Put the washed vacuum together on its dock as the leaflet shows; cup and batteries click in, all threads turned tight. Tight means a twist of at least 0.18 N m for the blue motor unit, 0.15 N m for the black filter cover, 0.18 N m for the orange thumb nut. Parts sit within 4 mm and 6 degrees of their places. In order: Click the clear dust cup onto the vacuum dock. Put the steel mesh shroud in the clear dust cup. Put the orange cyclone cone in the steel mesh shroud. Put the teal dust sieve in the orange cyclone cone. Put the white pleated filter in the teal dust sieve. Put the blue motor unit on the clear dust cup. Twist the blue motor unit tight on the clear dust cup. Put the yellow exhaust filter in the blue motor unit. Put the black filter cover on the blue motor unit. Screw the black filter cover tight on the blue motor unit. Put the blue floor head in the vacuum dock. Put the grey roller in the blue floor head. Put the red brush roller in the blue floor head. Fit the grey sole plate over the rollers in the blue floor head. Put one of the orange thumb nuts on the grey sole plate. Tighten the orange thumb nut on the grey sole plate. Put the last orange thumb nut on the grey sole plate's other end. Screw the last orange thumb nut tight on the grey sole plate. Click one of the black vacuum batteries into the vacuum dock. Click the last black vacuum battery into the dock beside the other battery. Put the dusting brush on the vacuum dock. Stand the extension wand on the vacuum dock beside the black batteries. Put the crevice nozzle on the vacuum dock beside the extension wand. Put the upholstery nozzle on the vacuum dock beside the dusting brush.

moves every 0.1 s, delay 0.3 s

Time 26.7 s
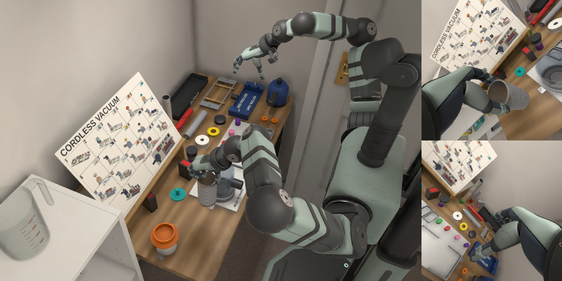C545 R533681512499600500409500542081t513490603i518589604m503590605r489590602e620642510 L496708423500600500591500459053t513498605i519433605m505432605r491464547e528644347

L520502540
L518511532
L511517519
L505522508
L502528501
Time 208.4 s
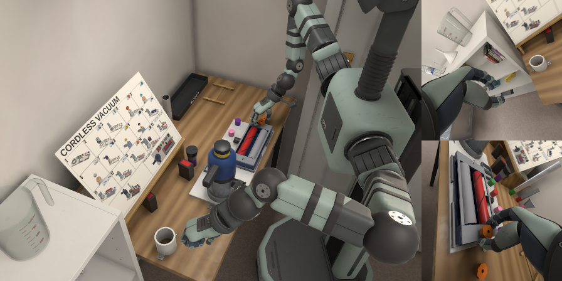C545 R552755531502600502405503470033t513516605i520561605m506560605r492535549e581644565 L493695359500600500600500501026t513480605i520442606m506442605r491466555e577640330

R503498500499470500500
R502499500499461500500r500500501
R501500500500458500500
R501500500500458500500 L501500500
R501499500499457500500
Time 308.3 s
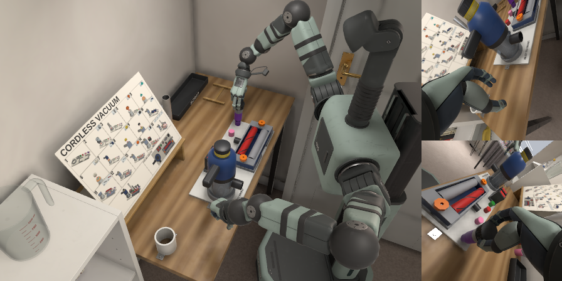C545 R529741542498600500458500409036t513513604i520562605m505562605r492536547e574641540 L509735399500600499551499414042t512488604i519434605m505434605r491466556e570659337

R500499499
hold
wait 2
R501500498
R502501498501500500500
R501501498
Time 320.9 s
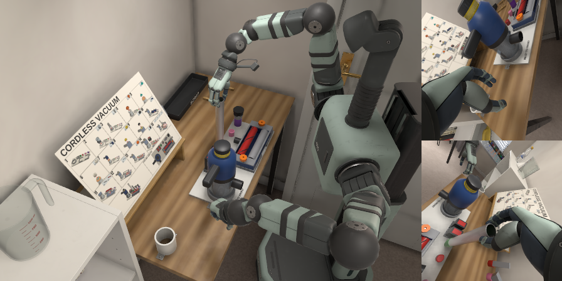C545 R507697495499600499436499423024t513521604i520557605m505558605r492536547e580624499 L509735399500600499551499414042t512488604i519434605m505434605r491466556e570659337

R501503502500499500500
R501505501
R501506501
R502506500
hold
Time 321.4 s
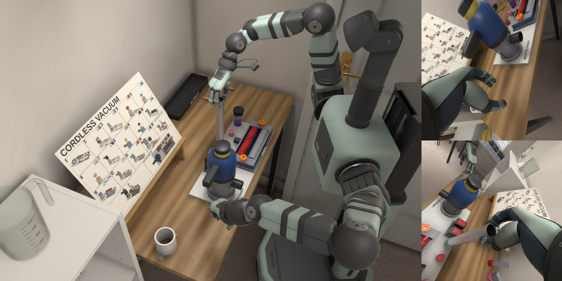C545 R507698495499600499437499423024t513521604i520557605m505558605r492536547e580625499 L509735399500600499551499414042t512488604i519434605m505434605r491466556e570659337

R501504501
hold
hold
R501498501500500500500
R502494500
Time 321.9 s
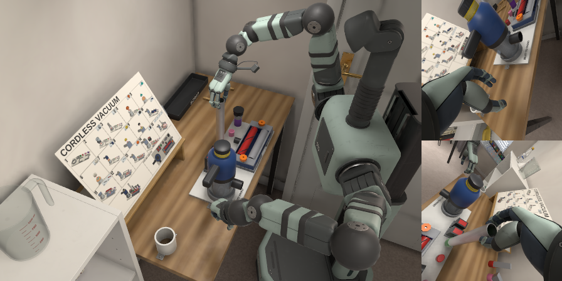C545 R508699495499600499437499423024t513520604i520557605m505557605r492536547e579625499 L509735399500600499551499414042t512488604i519434605m505434605r491466556e570659337

R502495500
hold
hold
hold
R499500501
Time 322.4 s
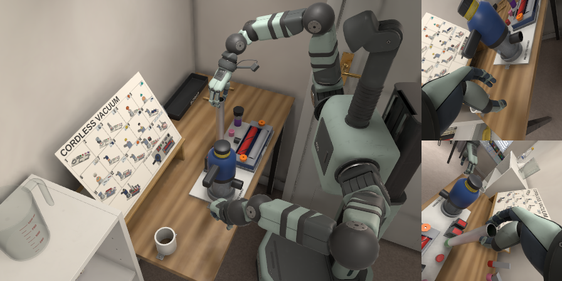C545 R508698495499600499437499422024t513520604i520557605m505558605r492536547e580625499 L509735399500600499551499414042t512488604i519434605m505434605r491466556e570659337

R497500501
R498501501
R500501501
R501503501
R502504501
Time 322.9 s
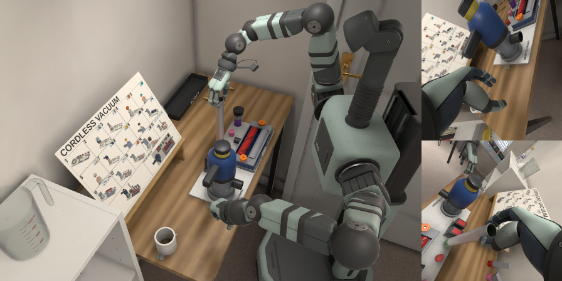C545 R507698495499600499437499422024t513520604i520557605m505558605r492536547e579625499 L509735399500600499551499414042t512488604i519434605m505434605r491466556e570659337

R501504501
R501504500
hold
hold
hold
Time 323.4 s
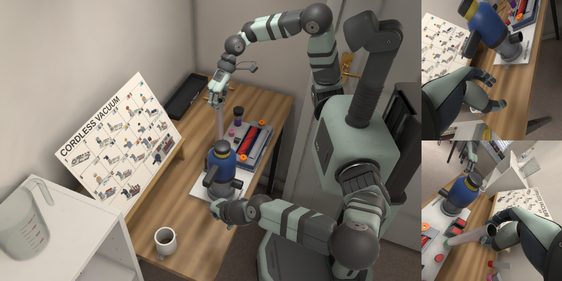C545 R507700495499600499437499422024t513520604i520557605m505558605r492536547e578625499 L509735399500600499551499414042t512488604i519434605m505434605r491466556e570659337

R503505501t500516496i499492498m499492497
R505509500t500517495i499491498
R505513500500500500500m500491497
R503516501t502517495m500492497
R501518501
R501517501
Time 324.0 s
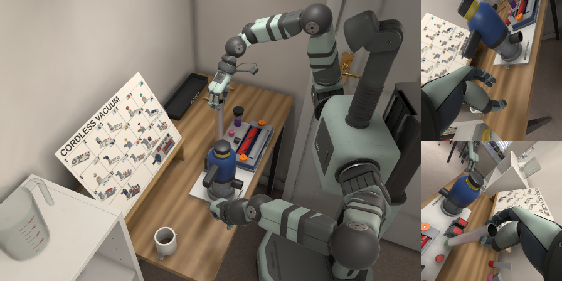C545 R507701495498600499437498422024t512521604i520557605m505557604r492536547e578625499 L509735399500600499551499414042t512488604i519434605m505434605r491466556e570659337

R501511501
R502506501
hold
hold
R501501501t503521494i499490497m500491497
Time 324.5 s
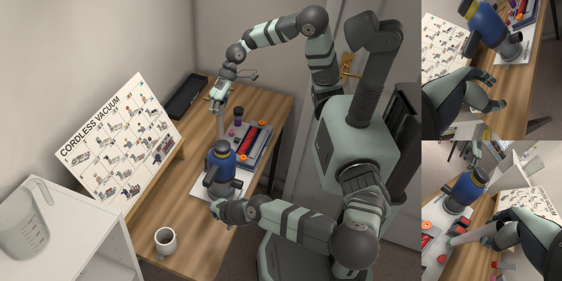C545 R508707495498600499437498422023t512521604i520557605m505557604r492536547e576626499 L509735399500600499551499414042t512488604i519434605m505434605r491466556e570659337

R501498501500499500500t503519495i499491498m500492498
R501498500t501506499i499497499m500497499
Rt500499500i499500500m500500499
Ri500501500m500501500
Rt500499500i500501500m500501500
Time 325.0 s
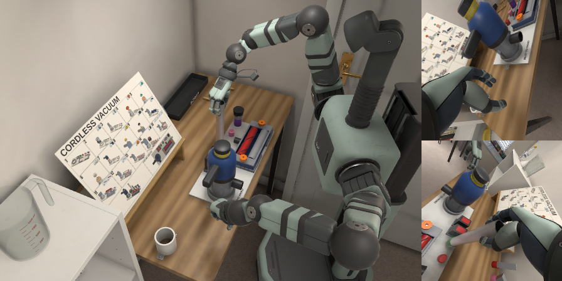C545 R508707495498600499437498422023t512521604i521557605m505557604r492536547e576626499 L509735399500600499551499414042t512488604i519434605m505434605r491466556e570659337

Ri500501500m500501500
Rt500498500i500503500m500503500
Rt500494500i500507500m500507500r500499502
Rm500506501r500499504
Rt501496500r500499505
Rm501502501r500499505
Rr500499505
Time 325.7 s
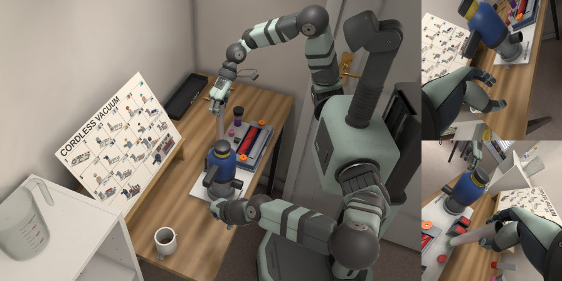C545 R508707494498600499438498422032t512517604i520561605m505561604r492536547e576626499 L509735399500600499551499414042t512488604i519434605m505434605r491466556e570659337

R501498501r500499504
R501492501r500500503
R501484500
R501477500
R501474501r500500499
